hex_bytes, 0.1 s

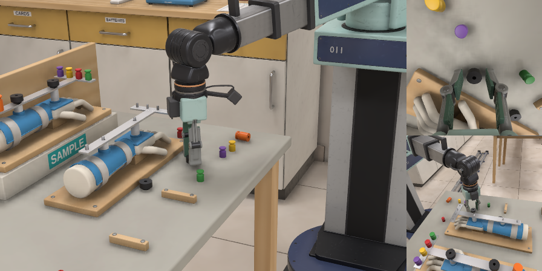R -36 509 1182, 0 100 0, 25 0 -97, 38. Camera 516, -1 37 93, 100 2 0

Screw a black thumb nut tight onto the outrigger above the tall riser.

80080080080080080099E
